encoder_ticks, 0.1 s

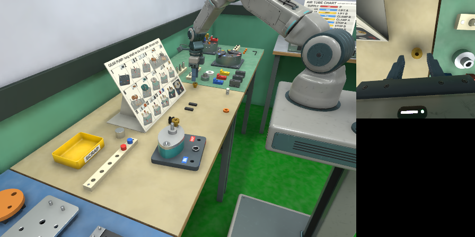R joints 24 60 -12 77 15 45 -49, 586 -323 61, 0 0 -100, 13 -99 0, 47. Torso joints 615. Base. Camera 177 831 550, 34 -78 -52, -92 -40 0
2322,2727,1906,2921,2223,2560,1495,47,615,0,0,2048

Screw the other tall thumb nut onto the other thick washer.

2321,2729,1905,2916,2222,2565,1497,47,615,0,0,2048
